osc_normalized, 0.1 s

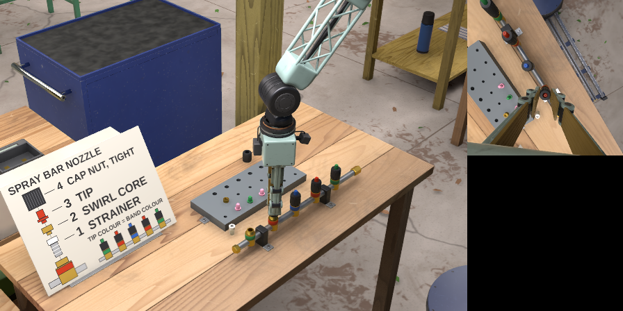R 831 256 119, 0 0 -100, -10 99 0, 29. Base. Camera 890 1667 1248, 3 -82 -57, -100 -4 0

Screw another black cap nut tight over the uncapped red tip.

[0.000, 0.000, -0.011, 0.000, 0.000, 0.000, 0.77, 0.000, 0.000, 0.000]
